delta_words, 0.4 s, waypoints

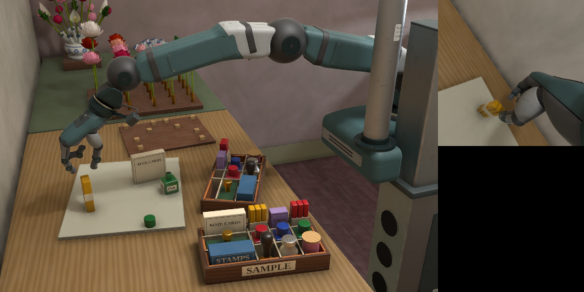R -320 512 962, -7 99 16, -92 0 -40, 18, tips 15 24 124, 15 70 125, 6 43 74. Base. Camera 637, -1 44 90, 100 2 0

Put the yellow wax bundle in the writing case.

R left 1 down 36 tipaway 0 open 1t500500500i500500500m500500500 B500500500
